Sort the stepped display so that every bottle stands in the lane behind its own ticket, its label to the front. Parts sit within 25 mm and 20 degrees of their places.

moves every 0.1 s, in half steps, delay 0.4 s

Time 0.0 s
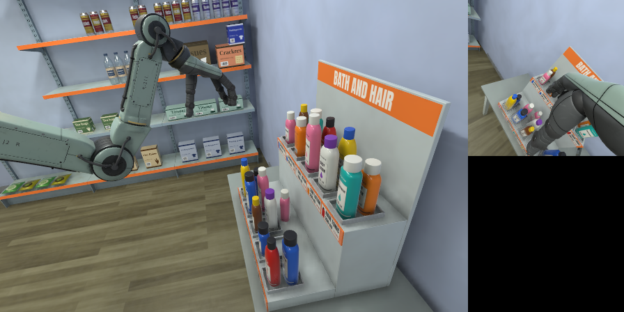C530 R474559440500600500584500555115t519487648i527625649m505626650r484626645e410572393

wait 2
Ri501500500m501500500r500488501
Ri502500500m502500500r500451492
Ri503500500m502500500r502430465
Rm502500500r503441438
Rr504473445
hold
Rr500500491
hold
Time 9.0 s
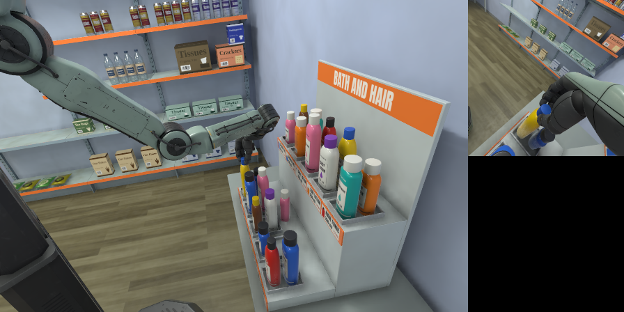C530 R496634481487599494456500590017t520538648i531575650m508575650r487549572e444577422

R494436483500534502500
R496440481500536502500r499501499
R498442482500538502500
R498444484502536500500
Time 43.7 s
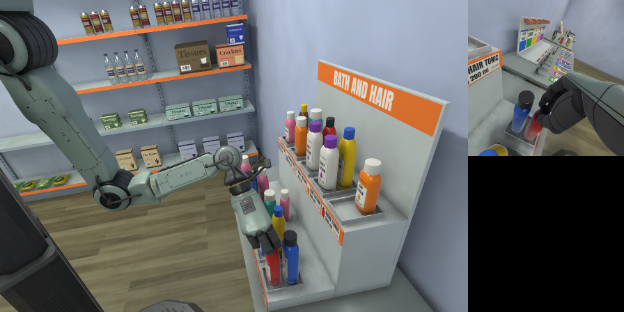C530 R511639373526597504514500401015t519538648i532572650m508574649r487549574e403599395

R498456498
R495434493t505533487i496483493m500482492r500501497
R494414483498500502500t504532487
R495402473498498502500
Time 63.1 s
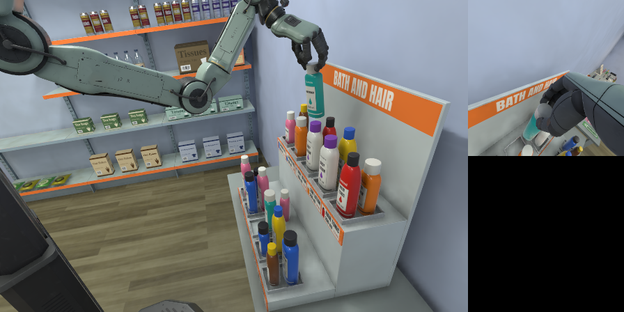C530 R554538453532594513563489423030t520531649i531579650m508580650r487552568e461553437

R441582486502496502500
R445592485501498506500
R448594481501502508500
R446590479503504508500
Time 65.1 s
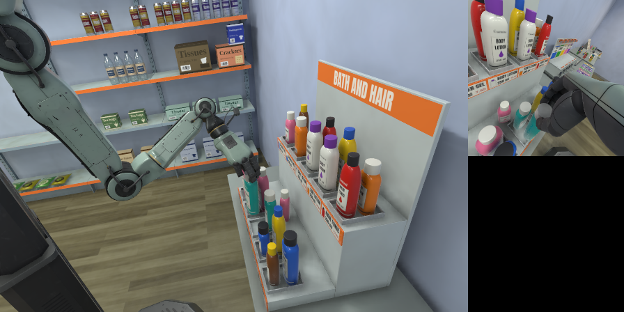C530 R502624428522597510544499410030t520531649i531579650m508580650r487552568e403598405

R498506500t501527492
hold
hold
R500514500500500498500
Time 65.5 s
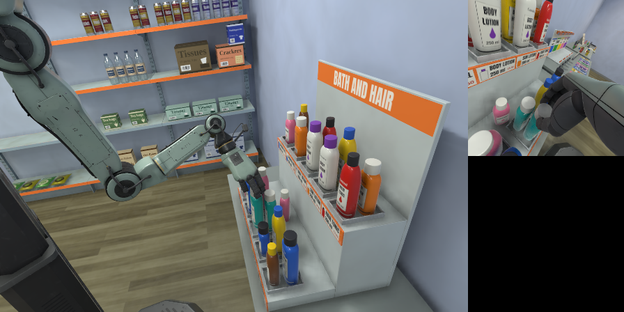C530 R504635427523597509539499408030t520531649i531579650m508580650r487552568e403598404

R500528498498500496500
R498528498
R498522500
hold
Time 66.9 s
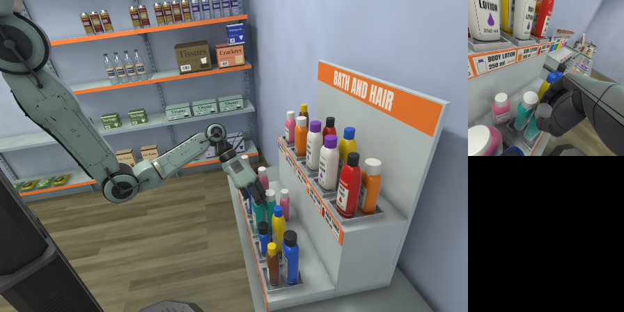C530 R504641427525596508539498408031t519530649i532580650m508581650r487552568e402599404

R498474498500492502500t500494500i500507500m500506500r500499503
R498476496500484504500t500492500i500510500m500509500r500499506
R501482492497476506500t500493500i500509500m500509500r500499506
R501488490495468506500m500505500r500499506
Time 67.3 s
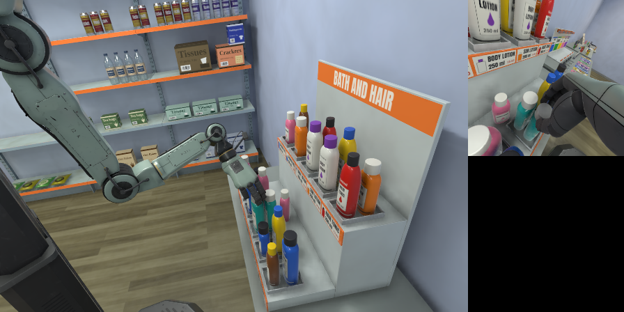C530 R504640427524597508539498408035t519528649i531582650m508583650r487552568e402599404

R503490490495464506500i500501500r500498505
R501492488495464508500r500498505
R501494488495464506500
R501496488495464506500
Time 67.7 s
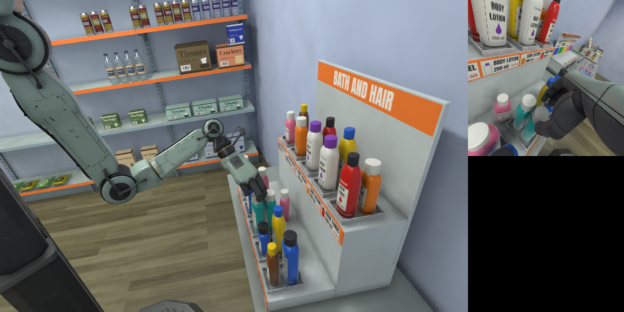C530 R504636425520597510552498415053t519520649i531592650m508593650r487551574e399599401

R503496488495464506500
R503496488494464503500
R503496488494464503500
R501496488494464503500
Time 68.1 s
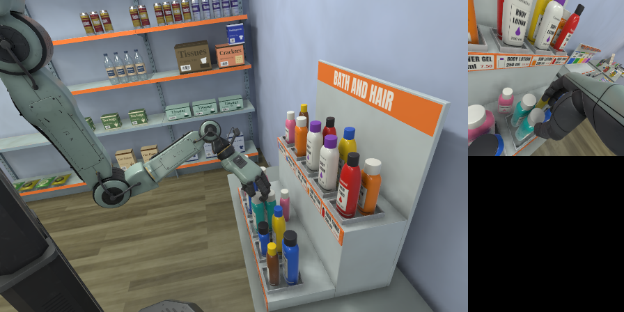C530 R504634423512599511574498433054t519519649i531593650m508593650r487548579e396600398

R501496488492464503500
R501498488492464503500
R501498488494464501500
R501498488494464501500
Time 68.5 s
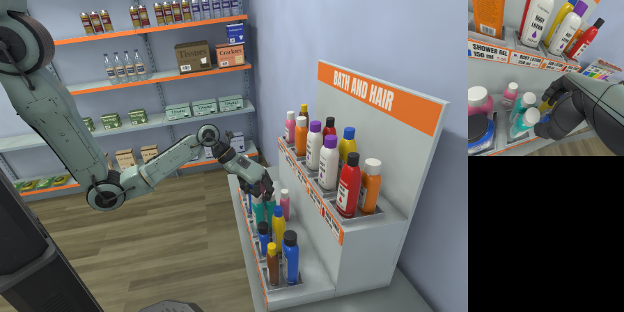C530 R505633420505599509590499456054t519519649i531593650m508593650r487548579e394600397

R501500488492464501500
R501500488492464501500
R501500488492464499500
R501500490492464499500
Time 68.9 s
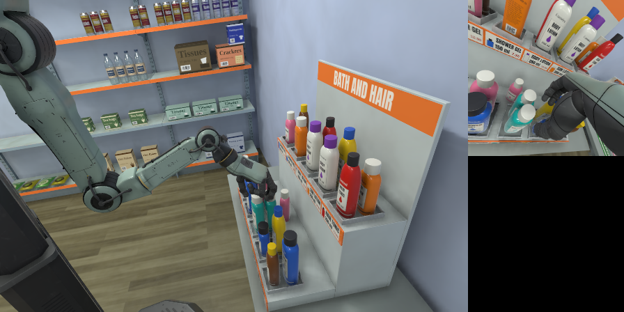C530 R505633417502600504599499483054t519519649i531593650m508593650r487548579e393600396

R501502490492464499500
R501502488492464497500
R499502488492464497500
R499502488492464497500
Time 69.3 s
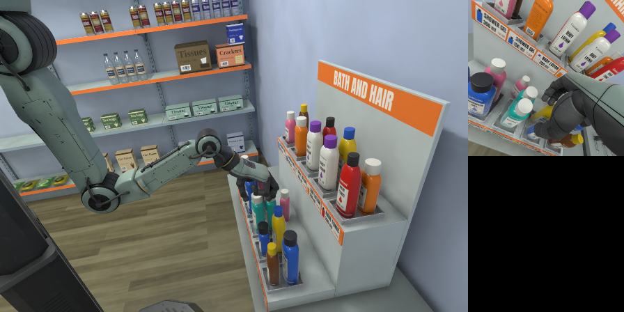C530 R505633415501600498599499511054t519519649i531593650m508593650r487548579e393600395

R499504490492464497500
R499504488492464497500
R499504488494464497500
R499504488494464495500
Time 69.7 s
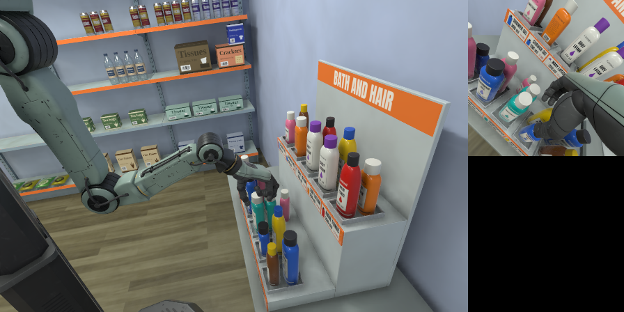C530 R505633412505600492592499538054t519519649i531593650m508593650r487548579e394600394

R499506488494464495500
R499506488494464495500
R499506488495464493500
R499506488495464493500
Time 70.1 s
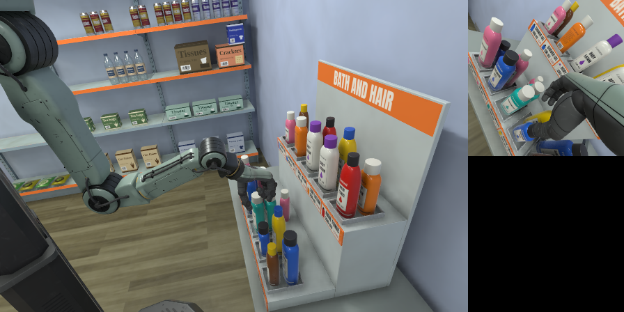C530 R505634409510599489578499562054t519519649i531593650m508593650r487548579e396600394

R497508488495464493500
R497506488495464493500
R497508488497464494500
R499510488497464494500
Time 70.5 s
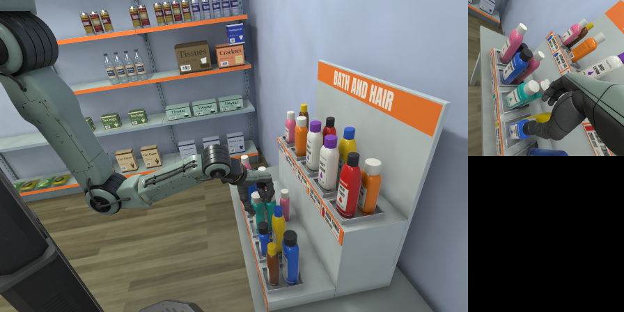C530 R506636407518598489558499582054t519519649i531593650m508593650r487548579e399599392

R499512488497464494500
R501512490499464494500
R501514488499464492500
R503516486499464492500
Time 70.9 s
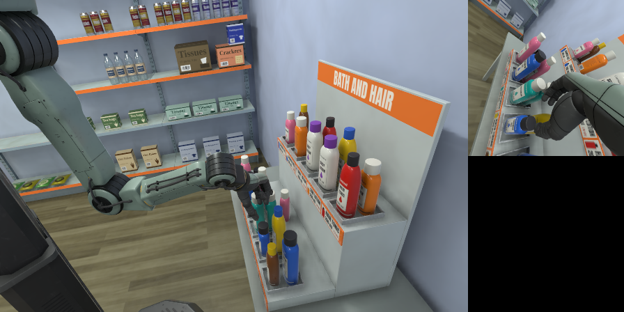C530 R506637404526596492533499594054t519519649i531593650m508593650r487548579e403599391

R506516484499466494500
R506518484499470494500
R505520490500480496500
R502520496500492498500
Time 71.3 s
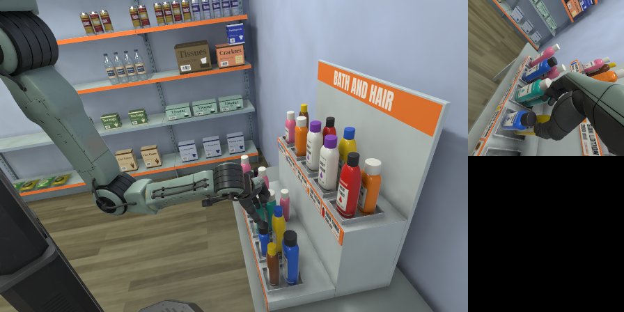C530 R506640402534594499505499600054t519519649i531593650m508593650r487548579e408598389

R500512498
hold
hold
hold
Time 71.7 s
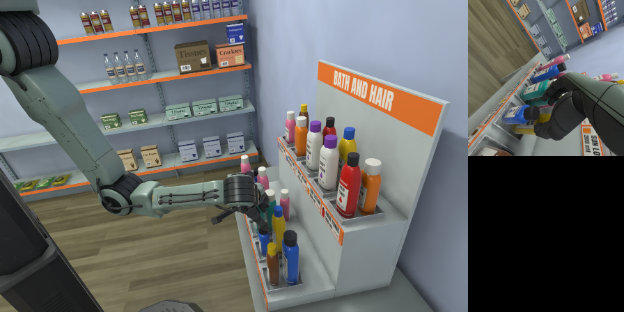C530 R507644399537593506486499599054t519519649i531593650m508593650r487548579e412597387

R502512502t500502500i500497500m500497500
R502526502t500506500i500494500m500494500
R500530500t500509500i500491500m500491500
R500528500t500511500i500489500m500490500
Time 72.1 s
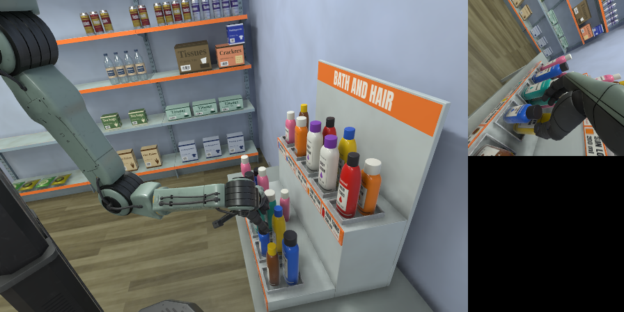C530 R507645399537593506486500599054t519519649i531593650m508593650r487548579e412597387

R498520500t500511500i500489500m500489500
R500510500t500511500i500494500m500494500
R500504500t500498499i500499499m500494499
Rt502507498i499493498m500496498
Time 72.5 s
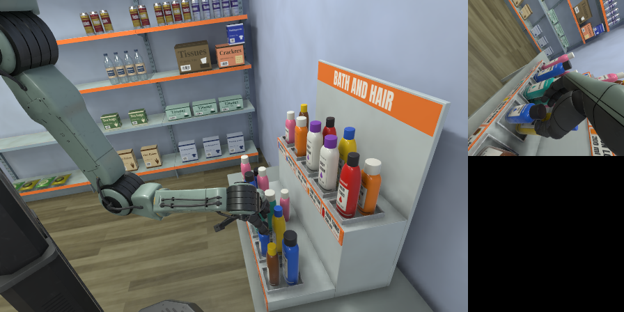C530 R508651399537593506486500599040t519526649i531585650m508586650r487548579e412597387

Rt503521494i498486496m500490496r500500497
Rt504535489i497481495m500486494r500500496
Rt505538486i497480494m499485493
Rt505538486i497479493m499484493r500500497
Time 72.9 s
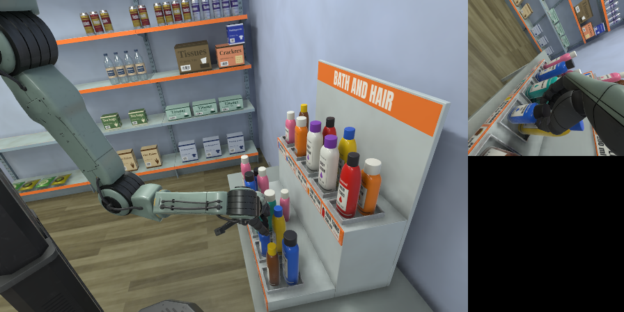C530 R507652400537593506486500599030t518530649i531580650m508578650r487548579e412597387

R500500500t505535486i497480493r500500497
R500492500t505534488m500485494r500500497
R500480500t504532489i498481494m499486494r500501497
R498458502t504530489i498482494r500501497
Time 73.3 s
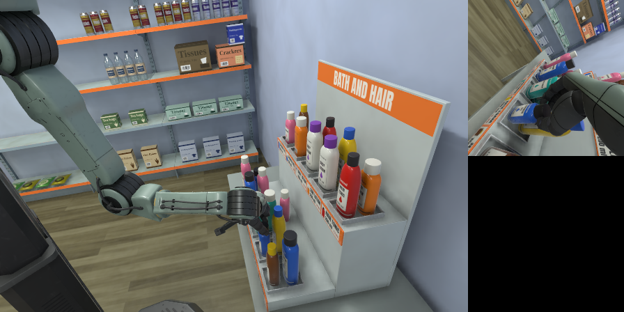C530 R507653400537593506486500599025t519533648i531578650m508576649r487548576e412597387

R493438505t504529491i498483495m499487495r500501497
R489418511500500502500t504527491m500488495r500501497
R486404519500502504500i497484495
R487400527500504502500t503525492m500489496r500501498
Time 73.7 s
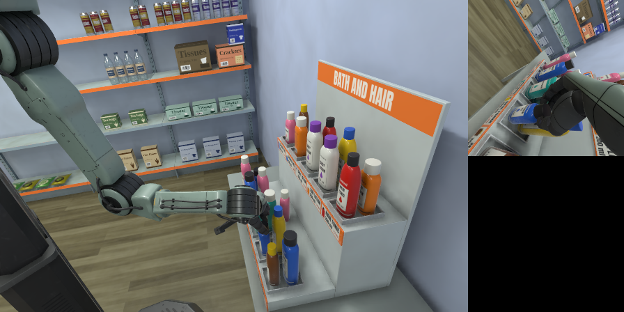C530 R507650400537593505486500599025t519533648i531578650m508576650r487549572e412597387

R493400531500504502500r500502499
R502400536
R512400541502504502500
R526406545
